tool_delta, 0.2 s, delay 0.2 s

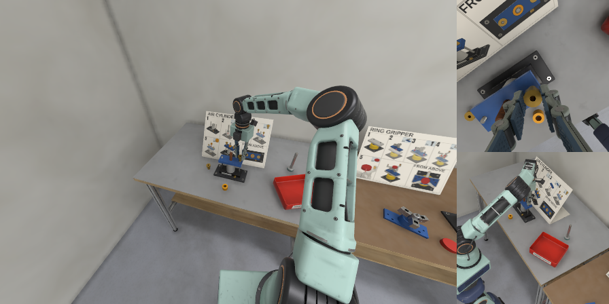R 64 547 588, 1 100 0, 82 -1 -57, 25. Base. Camera 716, 0 67 75, 100 0 0

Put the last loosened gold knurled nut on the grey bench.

R500500494500500499496 B500500500
